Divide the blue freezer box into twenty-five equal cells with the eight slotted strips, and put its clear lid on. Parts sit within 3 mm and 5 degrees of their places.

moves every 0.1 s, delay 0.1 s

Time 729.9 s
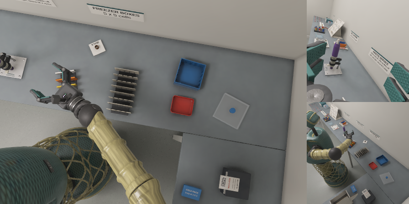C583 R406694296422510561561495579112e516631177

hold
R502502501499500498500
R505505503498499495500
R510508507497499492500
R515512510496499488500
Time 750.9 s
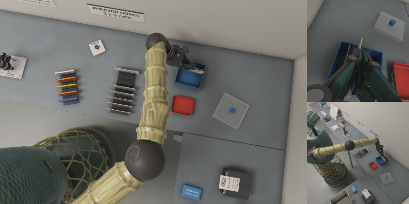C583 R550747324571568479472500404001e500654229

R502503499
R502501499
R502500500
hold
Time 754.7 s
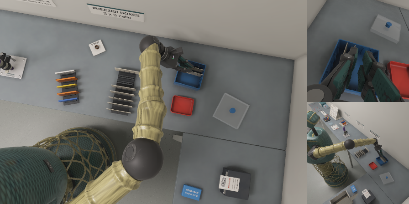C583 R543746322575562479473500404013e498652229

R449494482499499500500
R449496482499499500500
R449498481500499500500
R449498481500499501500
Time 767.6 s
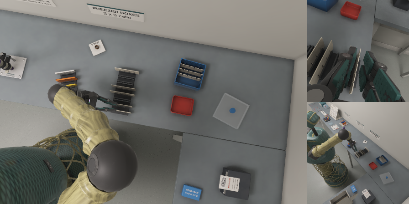C583 R458745276577563487483500401017e482626229

R503516495
R503519495
R502520496
R501519498
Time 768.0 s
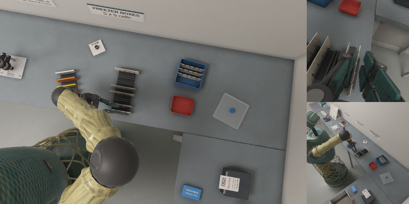C583 R459752274577563487483500401017e483630231

R500515499
R499512499
R499507500
R500503501
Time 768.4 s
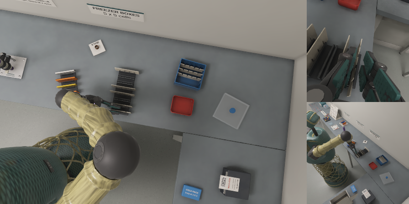C583 R459759273577563487483500401017e483635234

hold
hold
R500499500500500500483
hold
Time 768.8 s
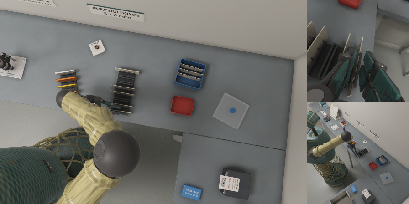C583 R459760273576563487483500401017e483635235

hold
hold
hold
hold
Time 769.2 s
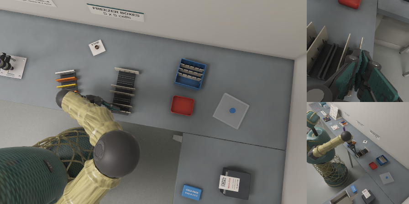C583 R459759273576563487483500401001e483635235

R500492499
R500482499
R499469500
R501461501e502476479
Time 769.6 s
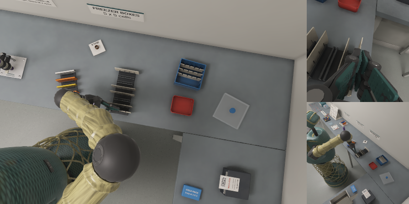C583 R459754273576563487483500401001e483632233

R512463506500501500500
R525471512
R538484519500502501500
R545495523
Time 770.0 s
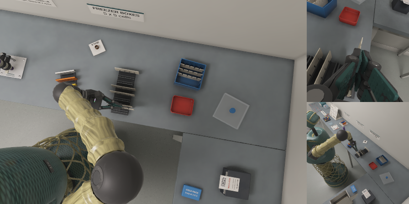C583 R466740277576564486482500402001e485623223

R548500525501501501500
R549501525501501501500
R549500525501501501500
R549501525501501500500
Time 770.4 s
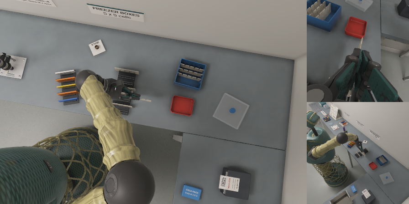C583 R487740288574565484479499402001e492625217

R549500526501501500500
R548501526501501501500
R548502525501501501500
R549503525500501501500
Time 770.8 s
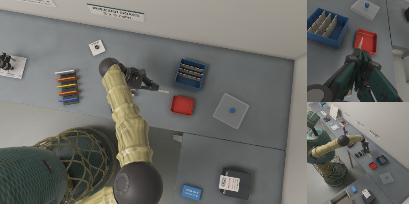C583 R508740299572567482476499403001e497631216

R549505526500501501500
R547506525501501500500
R544506523501501500500
R539506521
